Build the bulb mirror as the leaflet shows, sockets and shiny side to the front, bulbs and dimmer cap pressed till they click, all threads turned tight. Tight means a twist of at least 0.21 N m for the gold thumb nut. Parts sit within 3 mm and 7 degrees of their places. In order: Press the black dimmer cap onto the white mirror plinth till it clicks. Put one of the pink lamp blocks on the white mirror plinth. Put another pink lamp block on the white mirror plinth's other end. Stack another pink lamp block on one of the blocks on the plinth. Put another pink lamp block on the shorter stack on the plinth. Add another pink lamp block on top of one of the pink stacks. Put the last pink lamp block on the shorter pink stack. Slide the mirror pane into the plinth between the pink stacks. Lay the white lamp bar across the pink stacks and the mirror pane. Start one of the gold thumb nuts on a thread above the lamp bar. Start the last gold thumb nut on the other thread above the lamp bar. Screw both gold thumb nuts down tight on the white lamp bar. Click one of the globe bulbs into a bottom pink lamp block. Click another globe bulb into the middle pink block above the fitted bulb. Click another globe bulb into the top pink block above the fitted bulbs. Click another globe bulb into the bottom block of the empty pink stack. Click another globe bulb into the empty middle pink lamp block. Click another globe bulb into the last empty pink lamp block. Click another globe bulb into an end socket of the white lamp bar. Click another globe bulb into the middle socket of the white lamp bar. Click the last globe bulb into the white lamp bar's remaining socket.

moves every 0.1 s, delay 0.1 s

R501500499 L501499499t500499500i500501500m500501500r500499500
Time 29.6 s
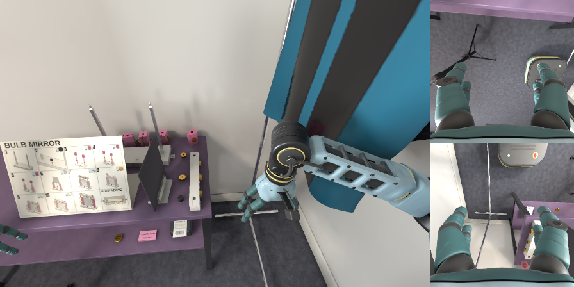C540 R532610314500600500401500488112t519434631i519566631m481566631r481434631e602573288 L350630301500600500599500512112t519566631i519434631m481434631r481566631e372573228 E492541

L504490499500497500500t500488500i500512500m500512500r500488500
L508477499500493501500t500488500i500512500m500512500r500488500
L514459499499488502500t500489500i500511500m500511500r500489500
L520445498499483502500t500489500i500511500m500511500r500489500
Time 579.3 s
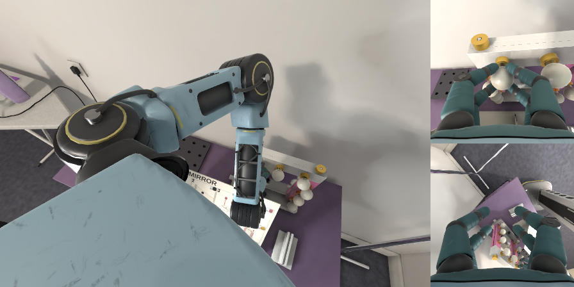C555 R618604244500600500415500447039t518473631i519528631m481527631r481473631e600562171 L531645324528552581591511461009t520512629i519487630m481486630r481514630e513560332 E552556

L505503516t499480489r500467480e494499506
L505503516
hold
hold
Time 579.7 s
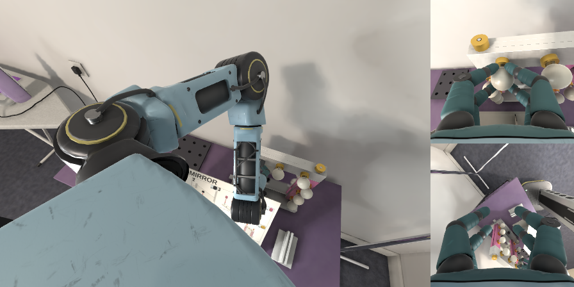C555 R618604245500600500415500447039t518473631i519528631m481527631r481473631e601562174 L532645326528552580591511461007t520511628i519487629m481486630r481515630e511561336 E552556

hold
hold
L503502511
L501501506
L499500502
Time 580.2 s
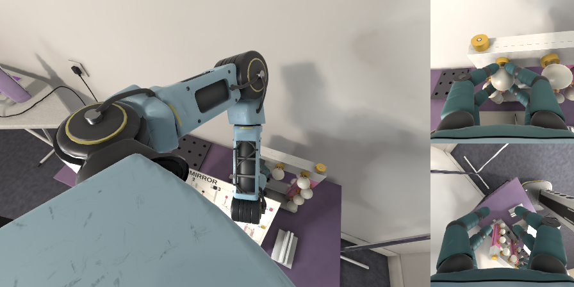C555 R618604245500600500415500447039t518473631i519528631m481527631r481473631e601562174 L532645326528553580591510461007t520510628i519488629m481486630r481515630e511561336 E552556

L498500499
L498500499
L498500499
hold
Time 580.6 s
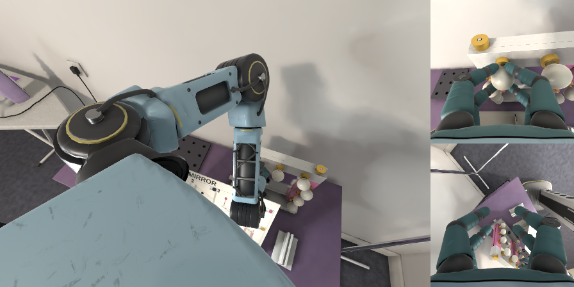C555 R618604244500600499415499447039t518473631i519528631m481527631r481473631e600562171 L531644323528552580592510461007t521510628i519488629m481486630r481515630e511561332 E552556

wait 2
Lt498482491i500531482m500532481r500467481
L499500500t498489495i500522489m500523488r500476488
Lt498504501i500502498m500503498r500496498
Lt498515502i500487501m500488501r500511501
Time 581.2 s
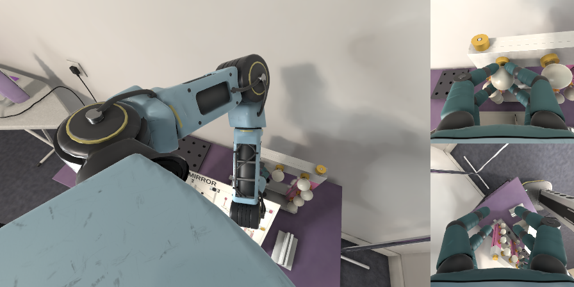C555 R617604243500600500415499447039t518473631i519528631m481527631r481473631e600562170 L531644323528552581592511461007t521511628i519487629m481486630r481515630e511561332 E552556

Lt499517502i500485501m500486501r500513501
Lt499516502i500484502m500485502r500514502
Lt499506501i500492501m500493501r500507501
Lt499500500i500498500m500498500r500502500
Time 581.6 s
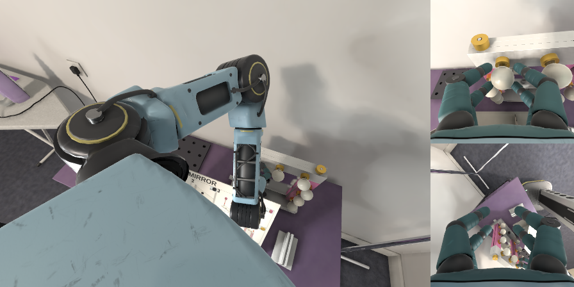C555 R618604243500600500415500447039t518473631i519528631m481527631r481473631e600562170 L531644323528552581592510461037t519528631i519474631m481474631r481526631e511562332 E552556

Lt500498500i500501500m500501500r500499500
hold
Lr500499500
L498498499
L496488494497500501500
L494475487493499502500
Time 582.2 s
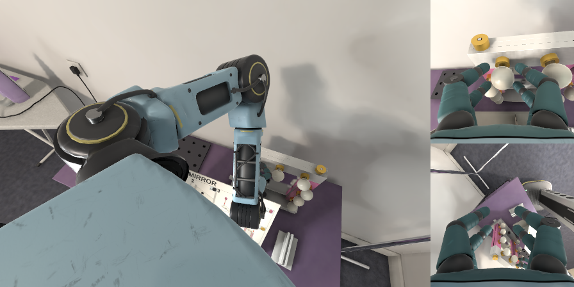C555 R618604243500600500415500447039t518473631i519528631m481527631r481473631e600562170 L531644323528552581592511461040t519528631i519472631m481472631r481528631e511562332 E552556

L492465483489496505500
L491462484487492507500
L491467493486485509500
L492475502486477511500
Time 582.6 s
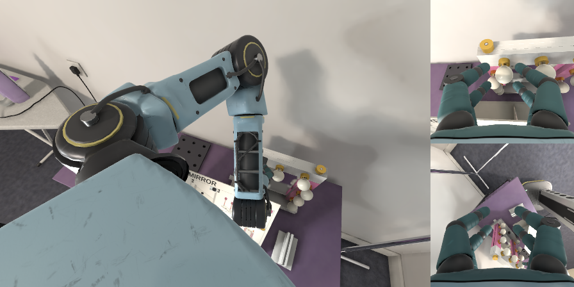C555 R617604243500600500415499447039t518473631i519528631m481527631r481473631e600562170 L529635318522562575592511464039t519528631i519472631m481472631r481528631e508554336 E552556

L492481509486472512500
L491484512487469512500
L487489513488468508500
L483494513491467503500
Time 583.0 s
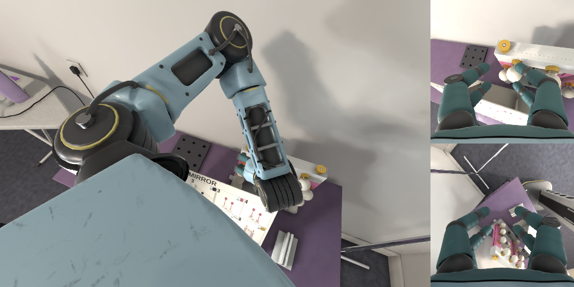C555 R618604243500600500415500447039t518473631i519528631m481527631r481473631e600562170 L525627320492574566597520490039t519528631i519472631m481472631r481528631e500548342 E552556

L478500512494467496500
L474504512498466491500
L471508512501466489500
L470509512502466489500
